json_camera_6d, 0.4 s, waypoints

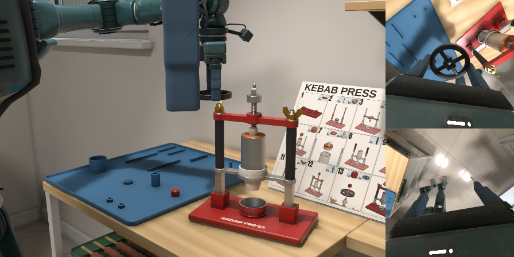R -8 -37 327, 2 97 24, 3 24 -97, 110. L 50 -87 1035, 2 97 24, 7 24 -97, 86. Base. Camera 425, -2 -97 -24
{"right": {"position": [-0.008, -0.037, 0.327], "rotation": [0.999, -0.028, 0.024, 0.030, 0.236, -0.971], "gripper": 0.110}, "left": {"position": [0.050, -0.087, 1.035], "rotation": [0.997, -0.037, 0.066, 0.073, 0.235, -0.969], "gripper": 0.086}, "base": [0.000, 0.000, 0.000]}

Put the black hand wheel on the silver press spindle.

{"right": {"position": [-0.008, -0.037, 0.327], "rotation": [0.999, -0.028, 0.024, 0.030, 0.237, -0.971], "gripper": 0.110}, "left": {"position": [0.109, -0.143, 0.898], "rotation": [0.973, -0.074, 0.220, 0.231, 0.225, -0.946], "gripper": 0.076}, "base": [0.000, 0.000, 0.000]}
